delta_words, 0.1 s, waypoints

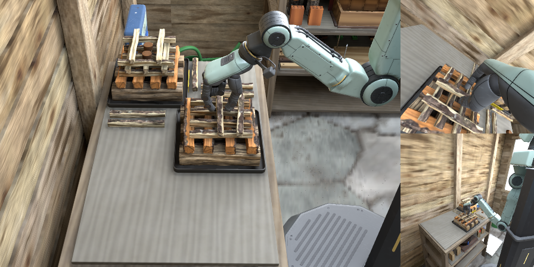R 59 867 1025, 0 100 0, -100 0 6, 12, tips 19 34 149, 21 78 150, 8 53 80, -14 50 73. Base. Camera 1015, 1 69 73, 100 -1 0

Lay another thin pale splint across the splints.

R right 4 up 20 away 31 cw 10 close 1t500501500i500499500m500500506r500498505
